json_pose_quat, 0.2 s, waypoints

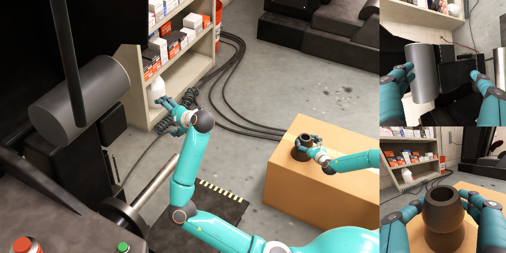R 873 -237 465, 98 2 -22, 1 -100 -1, 60, tips 0 -40 145, 12 37 147, -12 38 147. L 677 460 949, 78 37 -51, -46 -22 -86, 110, tips 0 64 146, 12 -63 147, -12 -63 147. Camera -408 598 1925, 71 -14 -69, -23 -97 -3
{"right": {"position": [0.873, -0.237, 0.465], "rotation": [0.009, -0.780, -0.002, -0.625], "gripper": 0.060, "thumb": [0.000, -0.040, 0.145], "index": [0.012, 0.037, 0.147], "middle": [-0.012, 0.038, 0.147]}, "left": {"position": [0.677, 0.460, 0.949], "rotation": [0.417, -0.734, 0.465, -0.266], "gripper": 0.110, "thumb": [0.000, 0.064, 0.146], "index": [0.012, -0.063, 0.147], "middle": [-0.012, -0.063, 0.147]}}

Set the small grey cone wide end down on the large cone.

{"right": {"position": [0.872, -0.237, 0.468], "rotation": [0.009, -0.780, 0.000, -0.626], "gripper": 0.045, "thumb": [0.000, -0.016, 0.140], "index": [0.012, 0.015, 0.142], "middle": [-0.012, 0.015, 0.142]}, "left": {"position": [0.676, 0.460, 0.950], "rotation": [0.417, -0.734, 0.464, -0.267], "index": [0.012, -0.062, 0.147]}}
